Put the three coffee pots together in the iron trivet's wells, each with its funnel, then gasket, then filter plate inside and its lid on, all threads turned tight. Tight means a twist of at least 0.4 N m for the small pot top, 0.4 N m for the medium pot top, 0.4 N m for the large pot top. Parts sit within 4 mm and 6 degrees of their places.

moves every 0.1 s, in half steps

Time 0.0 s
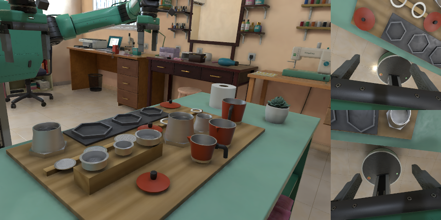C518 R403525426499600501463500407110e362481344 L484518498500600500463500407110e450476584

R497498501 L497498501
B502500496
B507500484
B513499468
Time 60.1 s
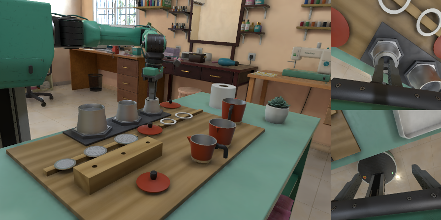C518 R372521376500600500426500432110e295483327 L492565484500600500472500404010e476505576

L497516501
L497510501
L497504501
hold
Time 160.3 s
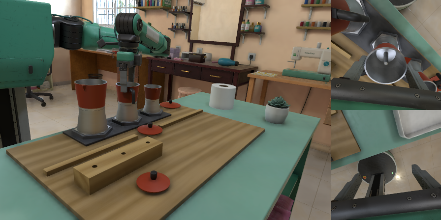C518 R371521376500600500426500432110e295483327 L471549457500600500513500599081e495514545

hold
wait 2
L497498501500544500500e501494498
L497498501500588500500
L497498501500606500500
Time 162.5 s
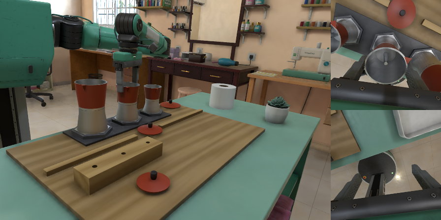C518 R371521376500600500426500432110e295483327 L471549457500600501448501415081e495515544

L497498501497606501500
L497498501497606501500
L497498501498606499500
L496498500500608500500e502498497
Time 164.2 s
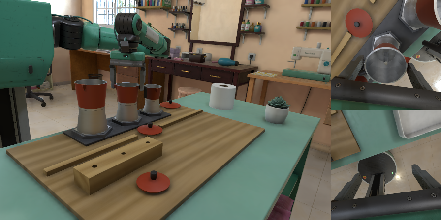C518 R371521376500600500426500432110e295483327 L470549457500600500401500513093e495515545

L497458501500470500500
L497466501500438500500
L498486499499410502500
L500496500500398500500
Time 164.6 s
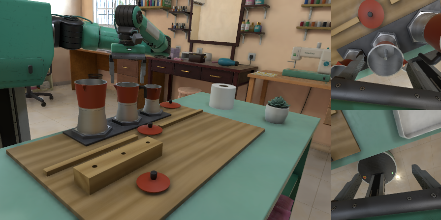C518 R371521376500600500426500432110e295483327 L471543457500600500407500463093e495514543

L499500502500394500500e501494503
L497500501500394500500
L497498501500394500500
L497498501500394500500
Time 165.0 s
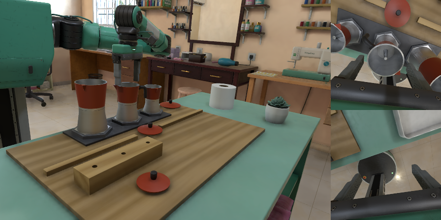C518 R371521376500600500426500432110e295483327 L471543457500600500460500408093e495513543

L499498502500394500500
L499498502500394500500
L497502501500394500500e501494503
L497518501500392500500
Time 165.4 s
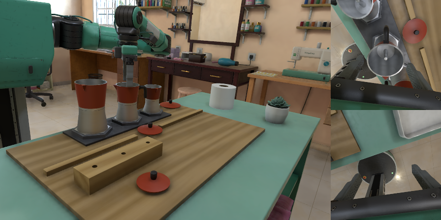C518 R371521376500600500426500432110e295483327 L471544457500600500537500407093e495513544

L497534501500396500500
L499530502500434500500
L499514502500476500479
hold
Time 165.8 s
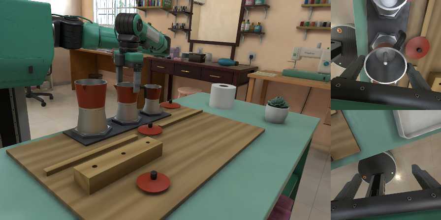C518 R372521376500600500426500432110e295483327 L471549457500600500570500428083e495514545

hold
hold
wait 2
L497498501500544500500
L497498501498588499500
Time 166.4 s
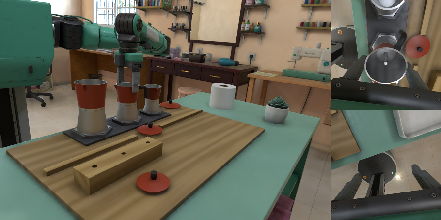C518 R371521376500600500426500432110e295483327 L471549457500600500561500420082e495514545

L497498501500606500500
L498498499500606500500
L498498499499606502500e501498498
L497498501497606501500
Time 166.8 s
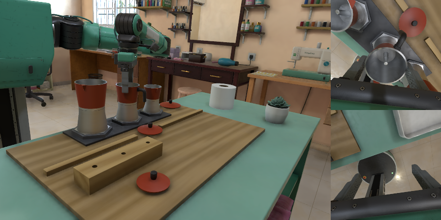C518 R372521376500600500426500432110e295483327 L471549457500600500487500401082e495514545

L497498501498606499500
L497498501500606500500
L498498499499592502500
L497498501499572502500
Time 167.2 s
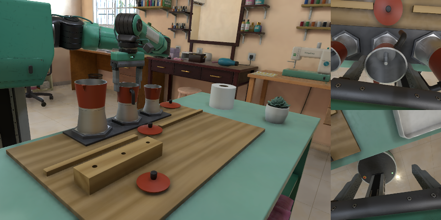C518 R372521376500600500426500432110e295483327 L471549457500600500424500435082e495515545

L497498501500542500500
L497498501500518500500
hold
hold
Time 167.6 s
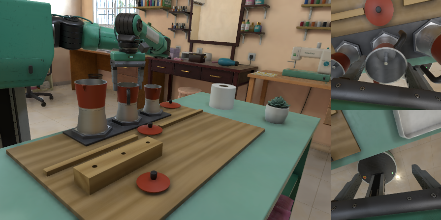C518 R371521376500600500426500432110e295483327 L471549457500600500414500449082e495515545

L497498501500504500511
hold
hold
hold
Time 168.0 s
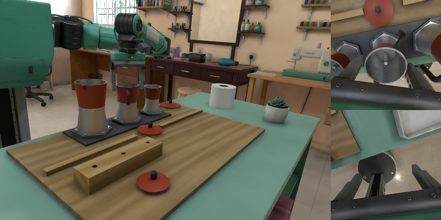C518 R371521376500600500426500432110e295483327 L471549457500600500413500451093e495515545

hold
hold
L497474501
L501452498
L514450487e510482483
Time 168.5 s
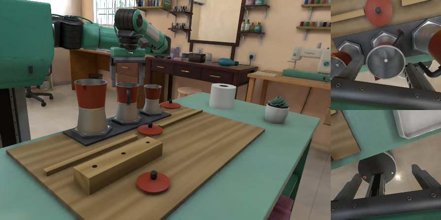C518 R371521376500600500426500432110e295483327 L471545457500600500413500451093e495514543

L533462475e512490475
L552476461
L566490448500500500460e515500453
L570512445498500499460
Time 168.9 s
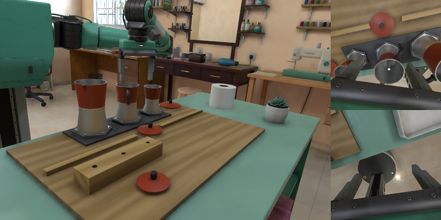C518 R371521376500600500426500432110e295483327 L481539449499600500413500451081e498512536

L563538453498500499460
L547566467500500500472
L531584478
L516590488
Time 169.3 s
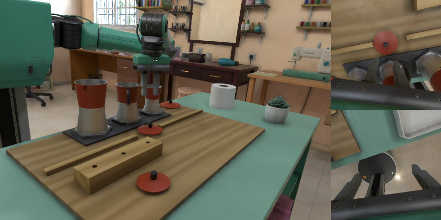C518 R371521376500600500426500432110e295483327 L492552441499600501413499451031e499517532

L508586493
L501568498
L498546499
L497522501
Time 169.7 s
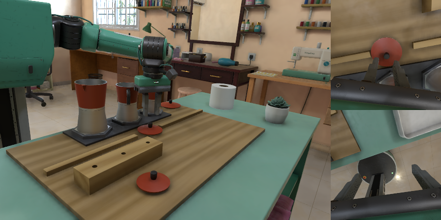C518 R371521376500600500426500432110e295483327 L493567440499600500413499451031e498522532

hold
L499500502
hold
hold
hold
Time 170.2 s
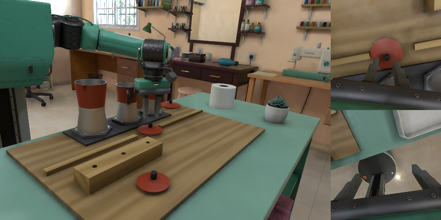C518 R371521376500600500426500432110e295483327 L493568440499600500413499451031e498522533

L497512498
L495526497
L495532497
L498528499
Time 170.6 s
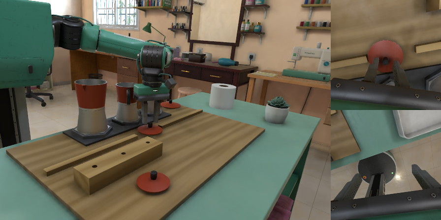C518 R371521376500600500426500432110e295483327 L493573439499600500413499451031e497524532

L499520502
hold
hold
L497498501498500499478
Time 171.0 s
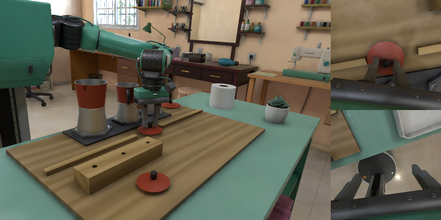C518 R371521376500600500426500432110e295483327 L493575439499600500413499451029e497524533

hold
hold
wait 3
L500488500
L500476500
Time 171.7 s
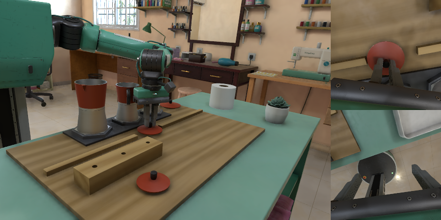C518 R371521376500600500426500432110e295483327 L493575439500600499413499451014e497524533

L497462501
L496448502
L496426502
L494408503e509464489
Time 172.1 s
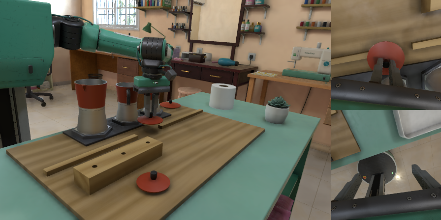C518 R371521376500600500426500432110e295483327 L493564439500600499413499451014e498521532

L490398506e509462489
L488394509
L480396514
L472402521e504450498
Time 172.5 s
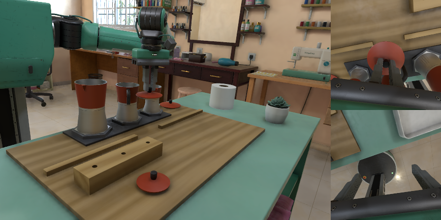C518 R371521376500600500426500432110e295483327 L490542441500600499413499451014e499513531

L455418534e499442513
L439438546e495452529
L429470556e488476537
L426494557e486490540
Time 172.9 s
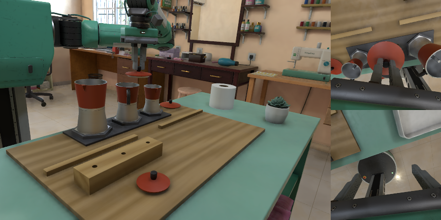C518 R371521376500600500426500432110e295483327 L479529450501600499413500451014e498504537

L442514545
L463522529
L481516512
L493506505
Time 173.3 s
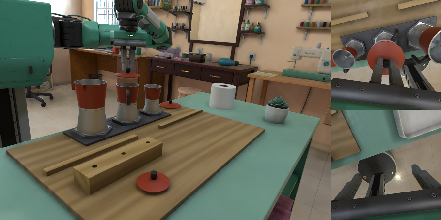C518 R371521376500600500426500432110e295483327 L470533457500600499413500451014e496504543

hold
hold
L499518502
L500536504
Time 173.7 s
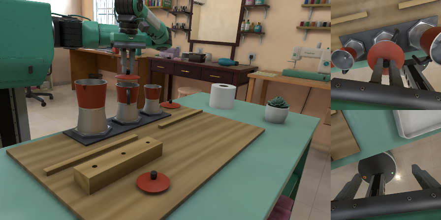C518 R371521376500600500426500432110e295483327 L470536457500600500413500451014e496505543

L498532503
L499518502
L497512501
L497512501
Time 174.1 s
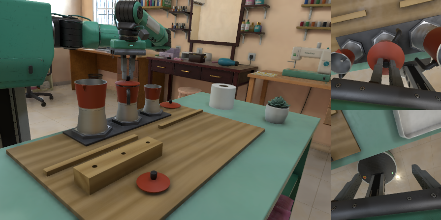C518 R371521376500600500426500432110e295483327 L470540458500600499413499451014e495506545

hold
L499502502500500500513
hold
hold
